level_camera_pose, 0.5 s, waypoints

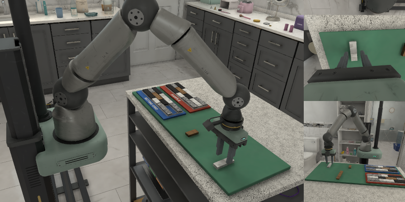R 252 593 703, -1 100 0, -50 -1 87, 38. Base. Camera 643, 1 49 87, 100 -2 0
R563648426499600500450499587038 B500500500

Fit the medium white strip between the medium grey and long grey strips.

R563651425500600500452500588038
